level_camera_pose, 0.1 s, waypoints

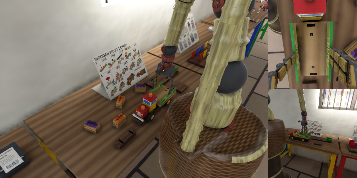R 212 748 962, 0 100 1, -77 -1 64, 97. Base. Camera 871, 3 62 79, 100 -4 0
R553687491500600501423499564097 B500500500

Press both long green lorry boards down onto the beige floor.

R553688490500600501423499564096 B500501500
